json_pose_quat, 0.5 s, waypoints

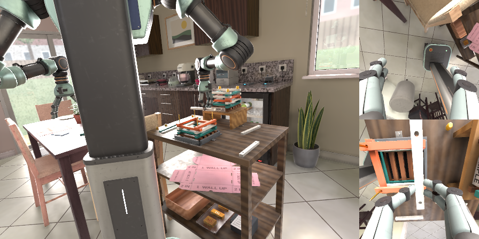R 339 -391 159, -1 0 -100, 64 -77 0, 13, tips 0 -15 145, 12 15 146, -12 15 146. L 259 299 220, 0 0 -100, 0 -100 0, 126, tips 0 75 145, 12 -74 147, -12 -74 147. Base. Camera -712 -157 385, 96 -7 -26, -10 -99 -9
{"right": {"position": [0.339, -0.391, 0.159], "rotation": [0.000, 0.941, 0.338, -0.004], "gripper": 0.013, "thumb": [0.000, -0.015, 0.145], "index": [0.012, 0.015, 0.146], "middle": [-0.012, 0.015, 0.146]}, "left": {"position": [0.259, 0.299, 0.220], "rotation": [0.000, -1.000, -0.001, 0.001], "gripper": 0.126, "thumb": [0.000, 0.075, 0.145], "index": [0.012, -0.074, 0.147], "middle": [-0.012, -0.074, 0.147]}, "base": [0.000, 0.000, 0.000]}

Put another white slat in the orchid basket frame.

{"right": {"position": [0.337, -0.393, 0.149], "rotation": [0.000, 0.940, 0.342, -0.005], "gripper": 0.000, "thumb": [0.000, -0.004, 0.140], "index": [0.012, 0.007, 0.143], "middle": [-0.012, 0.008, 0.144]}, "base": [-0.001, 0.000, 0.000]}
